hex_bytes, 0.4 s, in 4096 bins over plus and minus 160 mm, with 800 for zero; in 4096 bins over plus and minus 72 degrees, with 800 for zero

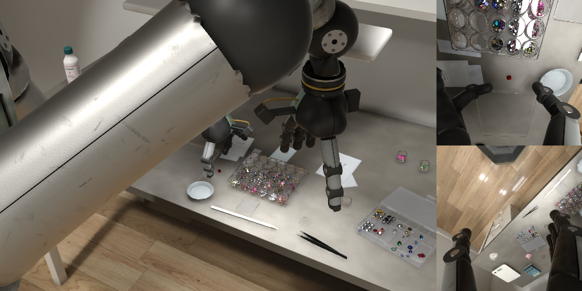R 130 519 616, 0 100 0, -24 0 97, 126, tips 0 -75 145, 23 74 147, 0 74 147, -23 74 147. L -32 819 1018, 0 100 1, -47 1 -88, 64, tips 0 49 145, 23 -103 129, 0 -33 134, -23 -102 129. Camera 860, -3 60 80, 100 4 0

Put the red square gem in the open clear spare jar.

800800800800800800000800800800800800800800800800800800800800800800800800800B5880077274B80080080080087C7F9800800800
